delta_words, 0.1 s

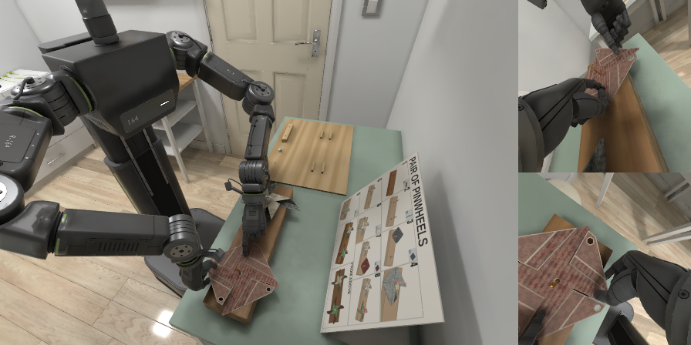R -164 616 292, 31 80 51, -42 60 -68, 9, tips 12 25 104, 12 55 106, 5 37 62, -8 34 55, -18 33 50. L -65 628 400, -1 100 -4, 5 4 100, 0, tips 28 -65 80, 24 -94 101, 5 -34 54, -8 -32 49, -18 -31 46. Base. Camera 1438, -4 67 74, 100 6 0

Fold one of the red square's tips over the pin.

R right 6 up 8 away 2 tipaway 0 close 1t500500500i500498500m500500500r500500500l500500500 L down 2 away 1 tipaway 1t501499500i499503501m500500500r500500500l501500500 B500500500
